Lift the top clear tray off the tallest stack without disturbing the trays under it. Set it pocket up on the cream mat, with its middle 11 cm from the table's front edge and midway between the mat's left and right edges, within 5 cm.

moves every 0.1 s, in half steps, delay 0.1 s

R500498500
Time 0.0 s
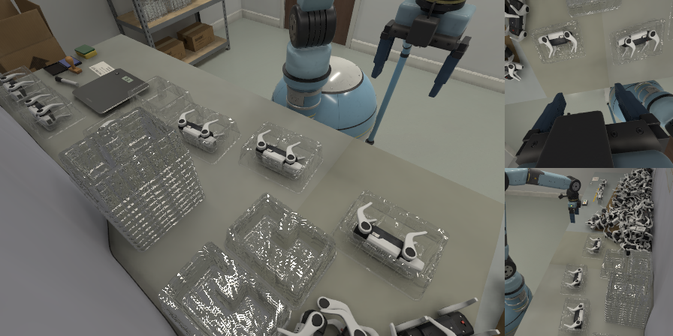C550 R565573359500600500423500564094e549478463

R492498501
R476498501
R449498500500506500500
R421500496500512500500
R403502497500520500500
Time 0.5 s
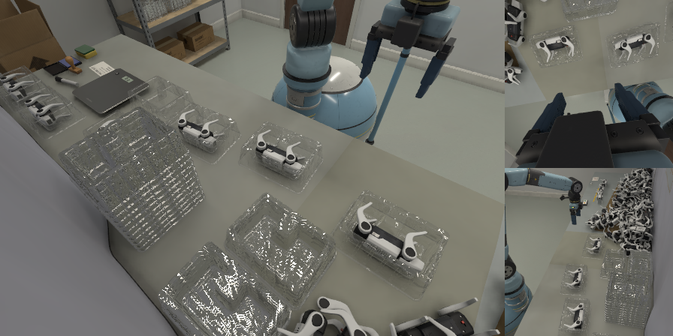C550 R557574359500600500425500566094e548478463

R396502496500528500500
R394500498500534500500
R394500498500538500500
R397500498499538502500
R397502498499538502500
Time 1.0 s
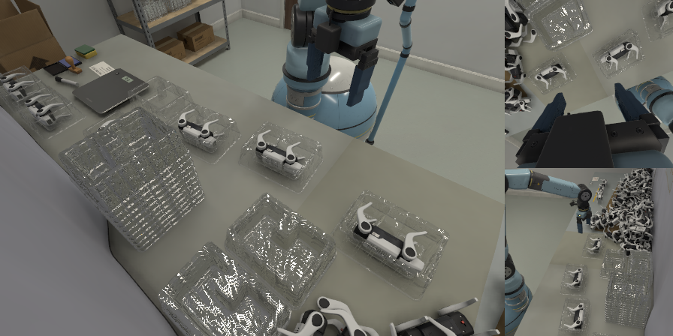C550 R530574358501600500447500585094e543478462

R399502499502538501500
R397500498502538501500
R398500496500538500500
R397502498499538502500
R397502498499538502500
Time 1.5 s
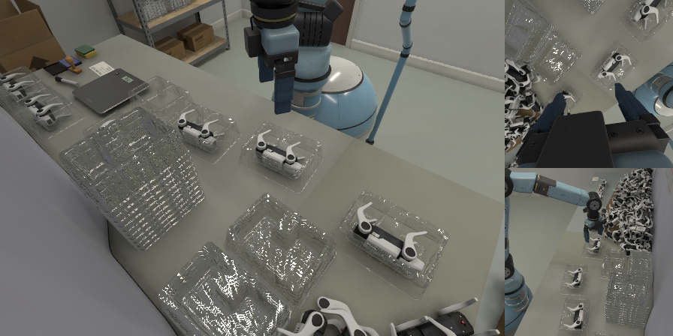C550 R502575357501600500480500598094e538480457

R400500497500538500500
R397500498500536500500
R397502498500536500500
R399502499499538502500
R398500496500538503500
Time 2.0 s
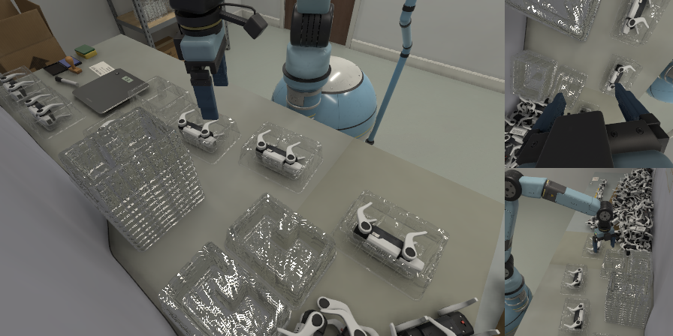C550 R474576357501600500515500599094e531483447

R398500496502538501500
R397502498500538500500
R397500498499538502500
R397500498499538502500
R397502498500534500500e456538450
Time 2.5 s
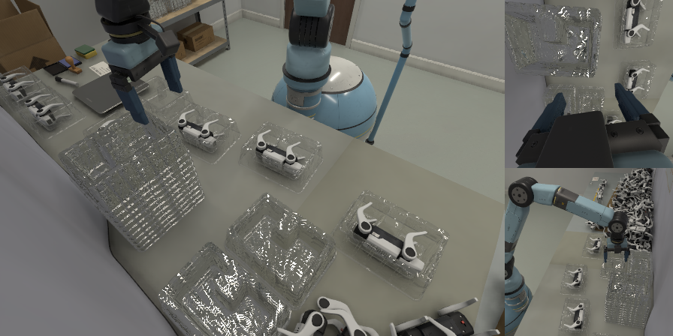C550 R447577356500600500548500588094e521490436

R392502498500528500500
R397502498499520502500
R406500500499512502500
R430498498
R453500498
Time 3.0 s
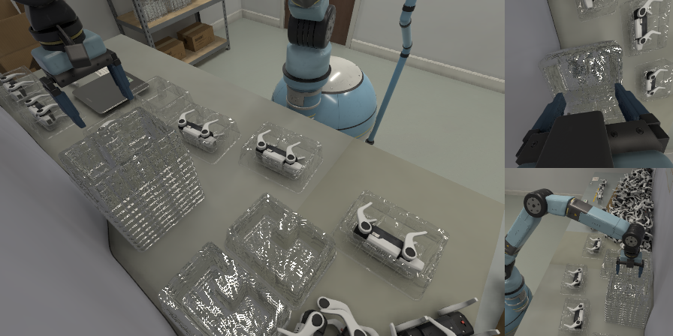C550 R420578355500600500565500576094e507500424

R476496501
R492498501
hold
hold
hold
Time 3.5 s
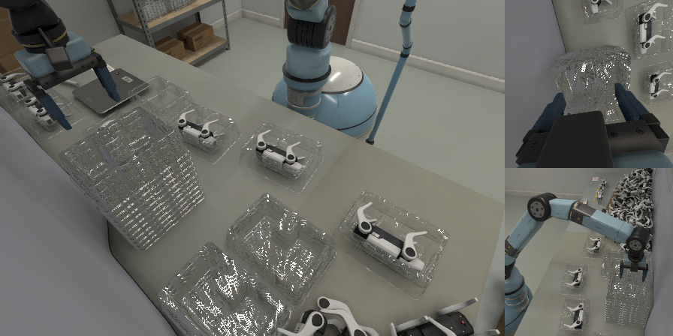C550 R416579355500600500564500577094e502504422

hold
hold
R502492501
hold
hold
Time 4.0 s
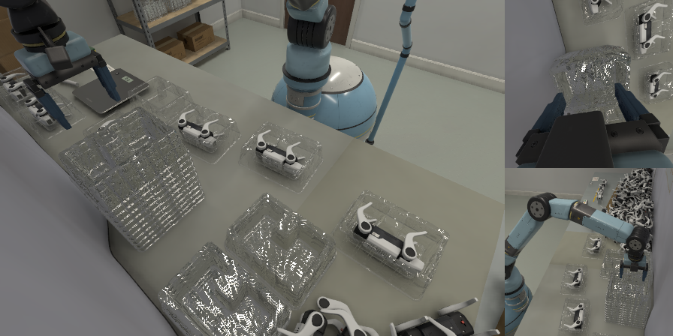C550 R416578355500600500564500577094e503504423

hold
R502508501500500500488
R500522500500500500477
R498542499
R497558500500500500476
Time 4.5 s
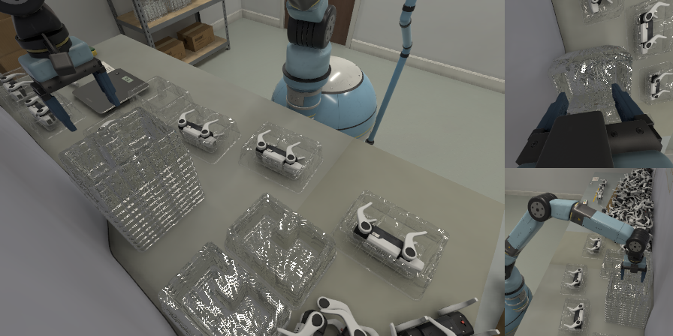C550 R416582355500600500564500577079e502504422

R497562500
R500558500
R502550501
R502540501
R502526501
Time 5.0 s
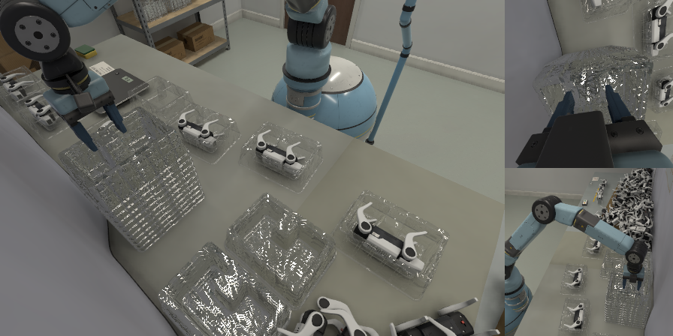C550 R415598354500600500564500577059e501507419

R500514500
R502506501
hold
hold
R500496500500500500476
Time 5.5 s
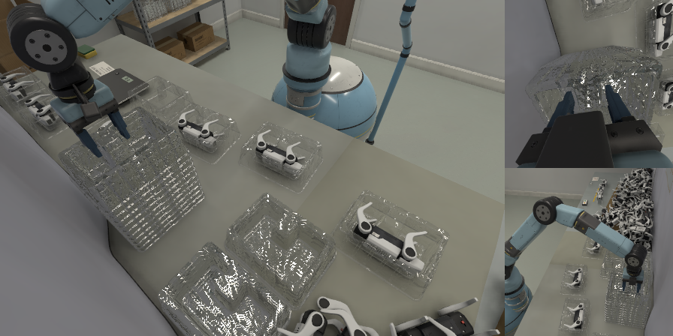C550 R415601354500600500564500577059e500508418

hold
hold
R500496503
hold
hold
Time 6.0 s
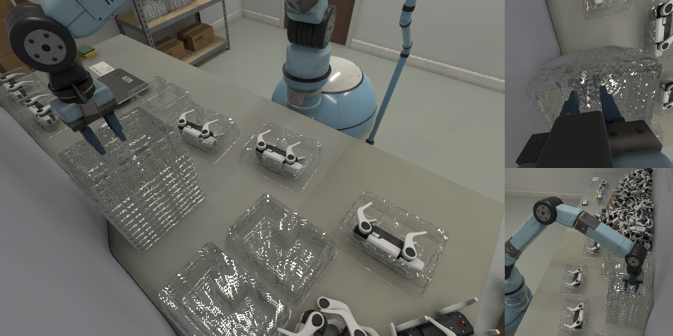C550 R415601354500600500564500577040e500508418

R502496501500500500494
hold
hold
hold
hold
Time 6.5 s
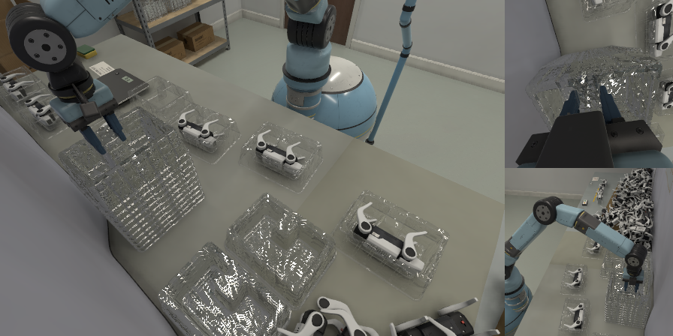C550 R415601354500600500564500577040e500508418

R502488501
R502478501
R502462501
R500450500
R500434500
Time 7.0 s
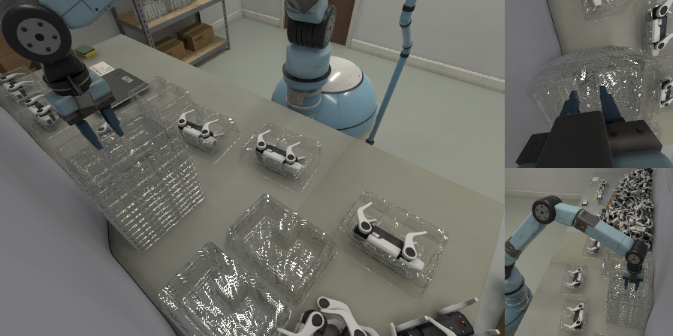C550 R415596354500600500564500577040e500507419

R500430503
R500440503
R502460501
R502478501
hold
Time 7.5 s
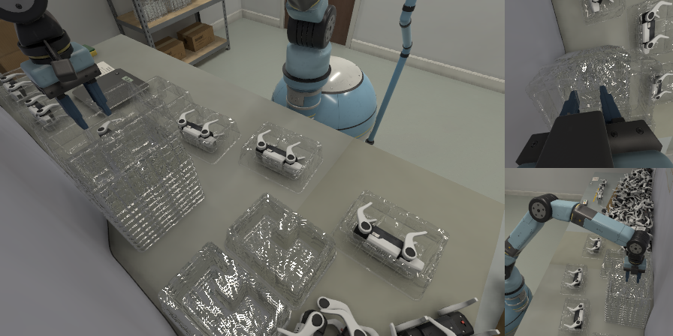C550 R415582354500600500564500577040e502505422

hold
hold
R516496500
R536496500
R564494500
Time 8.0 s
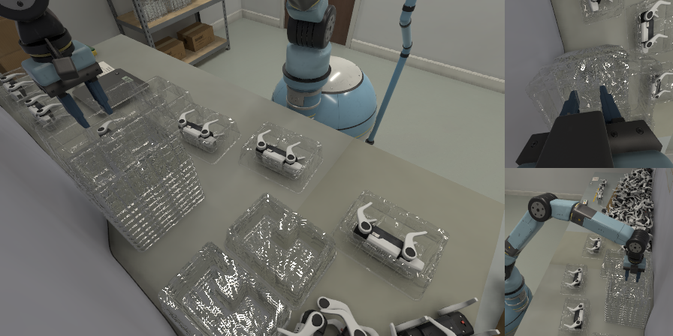C550 R417582354500600500564500577040e502504422

R587496500500498500500
R602494499500494500500
R608494502500490500500
R611494501500482500500
R612496500500476500500
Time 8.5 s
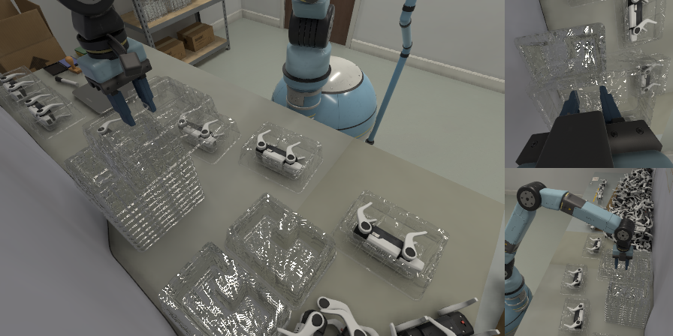C550 R442582354500600500560500580040e516495429

R611498499500472500500
R612498500501468498500
R610500500501466498500
R610504500500468500500
R610508500500468500500
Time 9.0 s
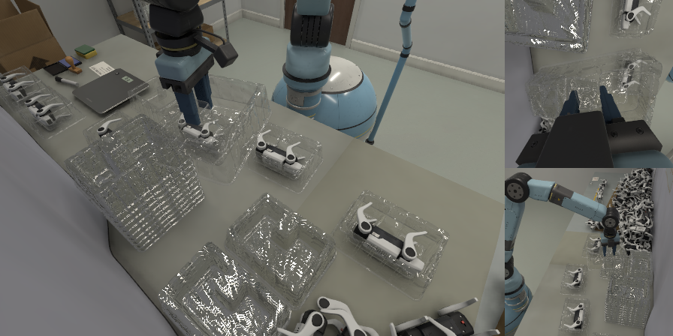C550 R471582354500600500535500594040e529487439

R612510500498468499500
R610514500500468500500
R608514502501466498500
R608520499501466498500
R607522500500468500500
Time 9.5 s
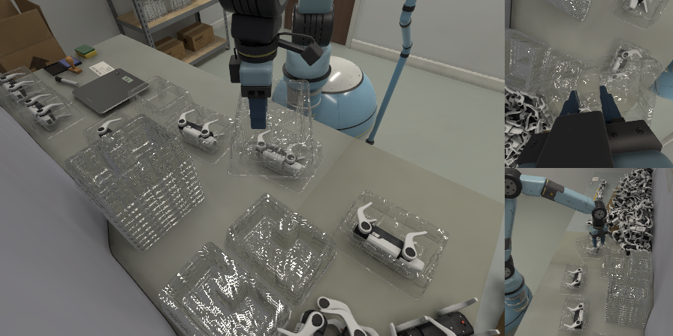C550 R500587353500600500505500600040e537483447

R608524499500468500500
R608524499500468497500
R607524500498468499500
R606524502500468500500
R608522499500466500500
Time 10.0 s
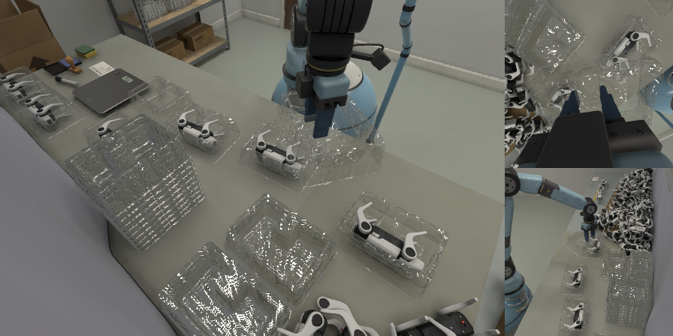C550 R529594353500600500476500597040e543482450

R608524499501466498500
R607524500500468500500
R605526499500468500500
R607526500498468499500
R607526500500468497500
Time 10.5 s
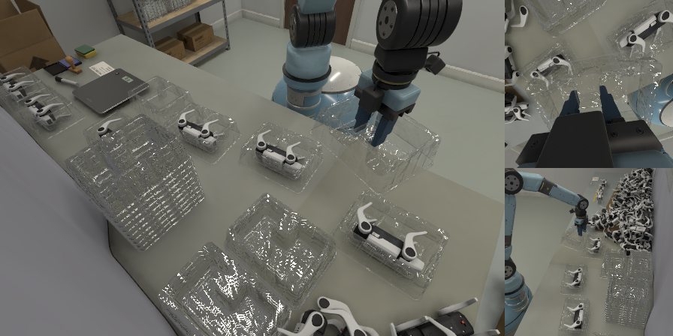C550 R557601353499600500447499585040e549483447

R607528500501468498500e535512475
R604536498500470500500
R600546500500474500500
R591554501500478500500
R582568499498486499500
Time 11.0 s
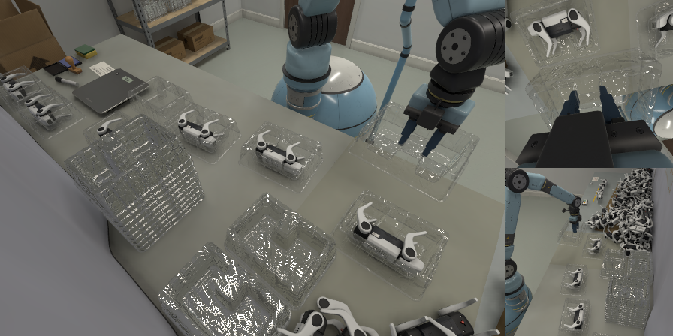C550 R585612352500600501427499568040e558487439

R568578501498492499500
R548588500
R533590500
R514584501
R506574502
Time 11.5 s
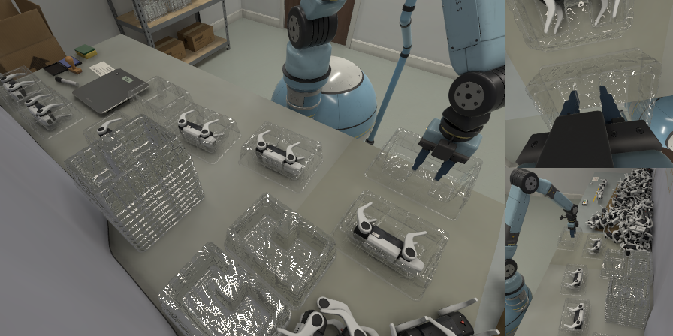C550 R599635352500600500423500564040e568496425

R502560501
R500548500
R499532502
R499520502
R502508501
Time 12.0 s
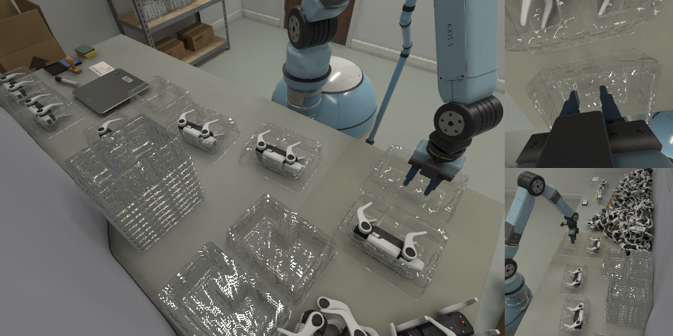C550 R599648352500600500423500564040e571503417

hold
hold
hold
hold
hold
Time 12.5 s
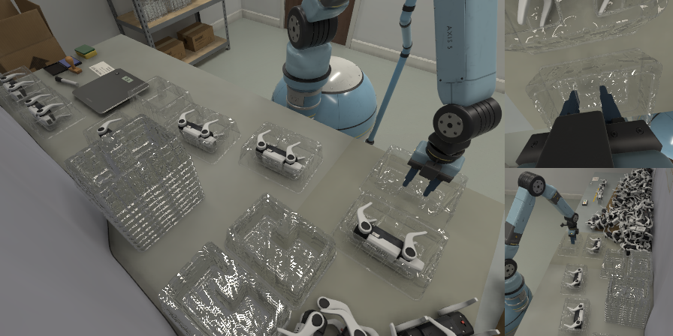C550 R599649352500600500423500564040e572503416

R498500499
hold
hold
hold
R500498500
hold
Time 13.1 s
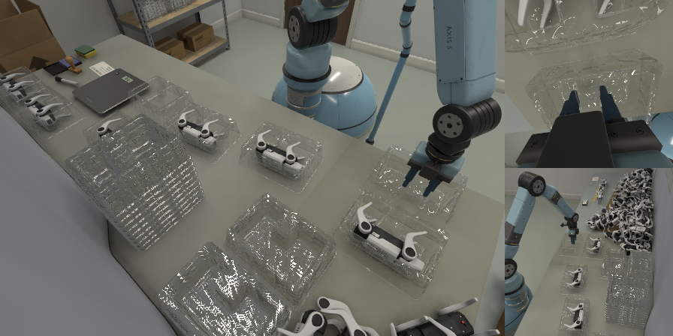C550 R599649352500600500423500564040e572503416

hold
hold
R502498501500500500512
hold
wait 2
R500496500500500500522
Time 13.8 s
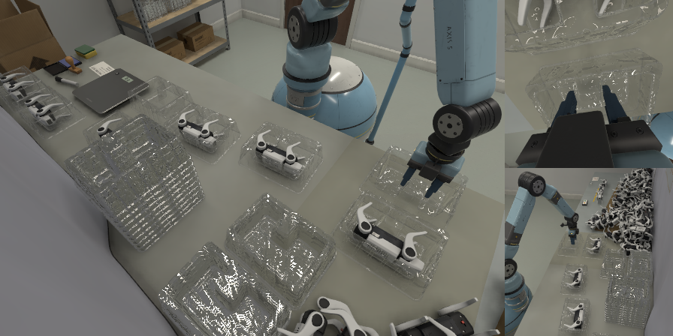C550 R599649352500600500423500564052e572503416

R500486500
R499472502500500500533
R500446503
R502420501
R502402501
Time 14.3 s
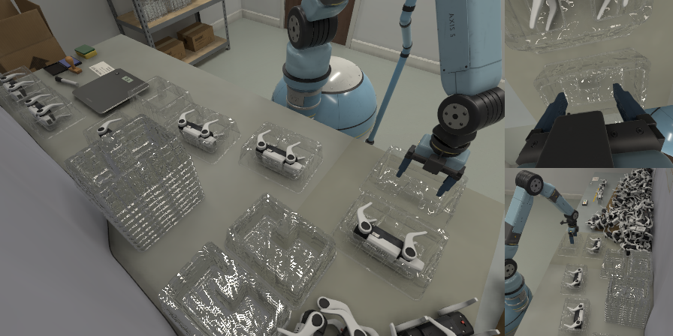C550 R599641352500600500423500564092e570500419

R500396500
R500410500
R500436500
R502468501
R502488501
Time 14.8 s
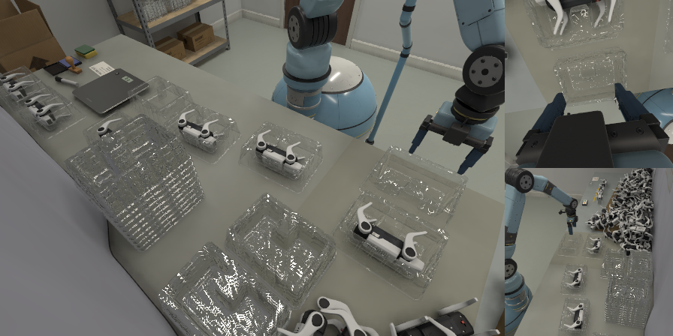C550 R599620352500600500423500564094e566492432

hold
hold
hold
hold
hold
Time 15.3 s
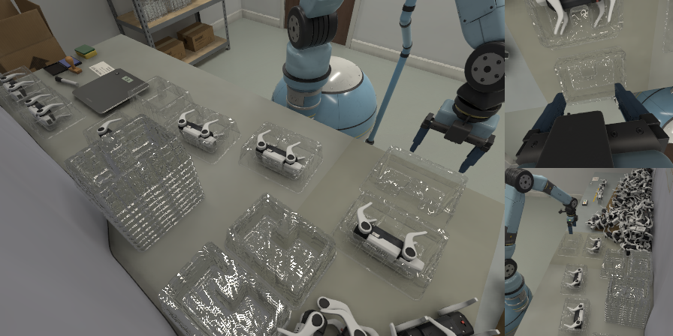C550 R599620352500600500423500564094e565491432

hold
hold
hold
hold
hold
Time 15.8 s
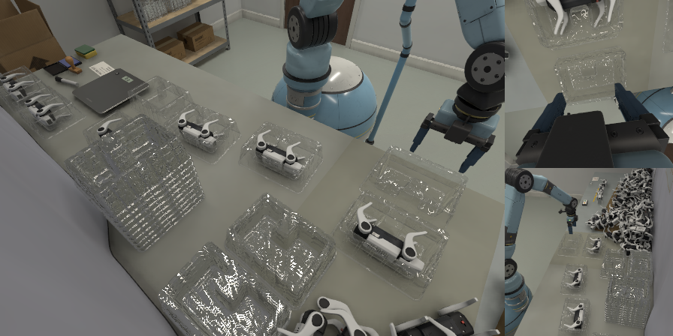C550 R599620352500600500423500564094e565491432

done
